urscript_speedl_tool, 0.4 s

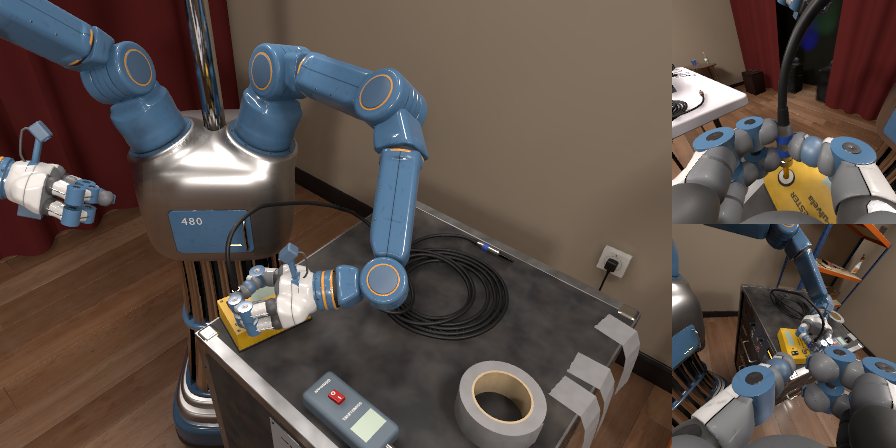R -351 433 612, 92 37 15, 27 -30 -92, 6, tips 0 -1 114, 15 28 95, -15 28 95. L -141 565 532, -98 17 3, 3 0 100, 6, tips 0 15 106, 15 -14 109, -15 -14 109. Camera 656, 0 62 79, 100 0 0

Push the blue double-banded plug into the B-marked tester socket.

speedl(in_tool([0.000, 0.000, 0.000, 0.00, 0.00, 0.00]), a=5) # right
rq_move(241) # right
set_thumb([0.000, 0.000, 0.000]) # right
set_index([0.000, 0.000, 0.000]) # right
set_middle([0.000, 0.000, 0.000]) # right
speedl(in_tool([-0.022, -0.002, -0.008, 0.00, 0.21, 0.01]), a=5) # left
rq_move(255) # left
set_thumb([0.000, 0.000, 0.000]) # left
set_index([0.000, 0.000, 0.000]) # left
set_middle([0.000, 0.000, 0.000]) # left
